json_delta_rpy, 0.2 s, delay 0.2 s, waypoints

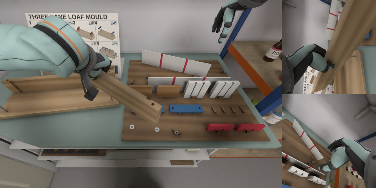R 577 -249 279, 0 1 -100, 99 -16 0, 59, tips 13 3 104, 17 75 105, 3 75 105. L 468 134 197, 26 38 -89, -83 56 0, 14, tips 11 -27 104, 17 -52 105, 3 -54 104. Base. Head 0 40. Camera 166 -1 466, 65 0 -76, 0 -100 0

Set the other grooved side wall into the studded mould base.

{"right": {"position": {"x": -20.0, "y": 100.0, "z": 0.0}, "rotation": {"roll": 3.6, "pitch": -0.6, "yaw": 4.2}, "thumb": {"thumb_x": 0.0, "thumb_y": -0.2, "thumb_z": 0.0}, "index": {"index_x": 0.0, "index_y": 0.2, "index_z": 0.0}, "middle": {"middle_x": 0.0, "middle_y": 0.2, "middle_z": 0.0}}, "left": {"position": {"x": 10.0, "y": 90.0, "z": 0.0}, "rotation": {"roll": 0.6, "pitch": 0.3, "yaw": 20.0}, "grip": 0.00, "thumb": {"thumb_x": 4.0, "thumb_y": -33.7, "thumb_z": -17.2}, "index": {"index_x": -0.4, "index_y": 22.5, "index_z": -10.8}, "middle": {"middle_x": 0.7, "middle_y": 14.0, "middle_z": -7.3}}, "base": {"forward": 0.0, "left": -0.1, "turn_left": 0.0}, "head": {"pan": -0.1, "tilt": 0.0}}
